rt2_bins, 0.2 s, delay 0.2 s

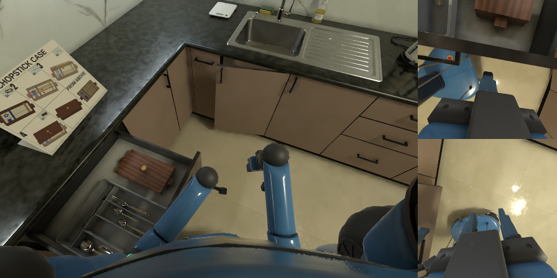R 405 -230 838, 26 0 -96, 0 -100 0, 50. L 361 28 745, 13 23 -96, 87 -49 0, 0. Base. Head -6 57. Camera 99 -7 1564, 54 -5 -84, -10 -100 0

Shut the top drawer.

0 128 128 127 128 128 128 120 137 137 125 128 128 128 255 128 128 128 128 128
